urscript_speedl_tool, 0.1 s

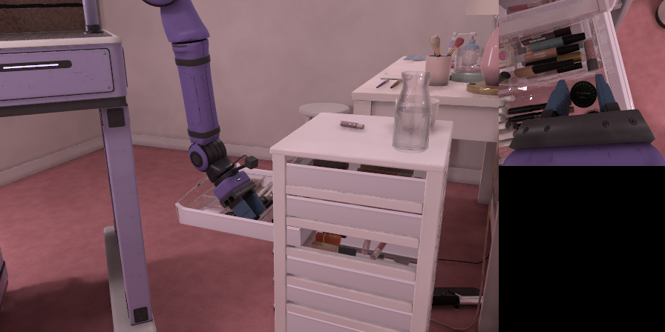R -4 467 1009, 59 72 -37, -49 -5 -87, 43. Camera 504, -1 32 95, 100 3 0

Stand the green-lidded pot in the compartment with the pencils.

speedl(in_tool([-0.007, 0.000, 0.006, 0.00, 0.00, 0.00]), a=5)
rq_move(139)
